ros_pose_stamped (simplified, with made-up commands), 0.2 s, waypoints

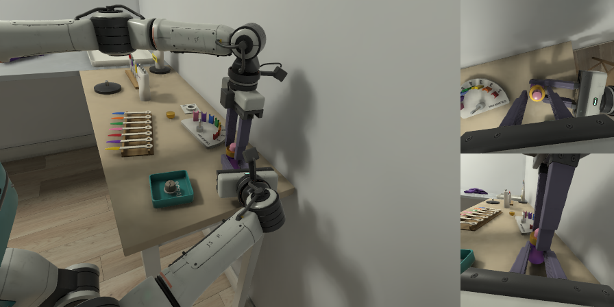R 595 109 21, 19 94 -29, 98 -20 0, 32. L 593 99 66, 0 0 -100, 0 -100 0, 51. Base. Camera 333 -380 437, 38 72 -58, 91 -40 10
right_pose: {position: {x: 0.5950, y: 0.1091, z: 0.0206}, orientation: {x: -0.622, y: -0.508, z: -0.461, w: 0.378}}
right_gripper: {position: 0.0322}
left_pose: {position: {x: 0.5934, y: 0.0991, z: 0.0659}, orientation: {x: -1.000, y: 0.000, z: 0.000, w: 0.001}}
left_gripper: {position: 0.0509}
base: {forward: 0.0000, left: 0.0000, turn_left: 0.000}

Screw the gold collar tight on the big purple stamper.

right_pose: {position: {x: 0.5947, y: 0.1093, z: 0.0206}, orientation: {x: -0.622, y: -0.508, z: -0.461, w: 0.377}}
right_gripper: {position: 0.0000}
left_pose: {position: {x: 0.5929, y: 0.0991, z: 0.0659}, orientation: {x: -0.971, y: -0.238, z: 0.001, w: 0.001}}
left_gripper: {position: 0.0514}
